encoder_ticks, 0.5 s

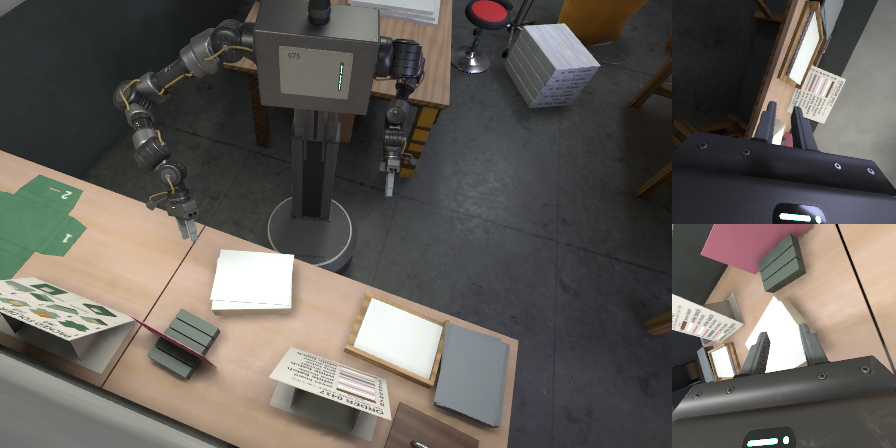R joints 18 59 -33 112 -43 -32 -47, 525 -366 241, 61 23 -76, -37 -76 -53, 42. L joints -55 15 -5 134 12 -19 -82, 257 299 210, 87 0 -50, 50 0 87, 22. Torso joints 939. Base. Camera 1130 51 1386, -52 4 -85, -5 100 8
2257,2725,1678,3317,1562,1682,1513,42,1422,2222,1986,3573,2184,1830,1112,22,939,0,0,2048

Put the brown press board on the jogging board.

2260,2722,1677,3317,1558,1679,1515,42,1419,2225,1988,3573,2184,1833,1114,22,939,1,0,2211
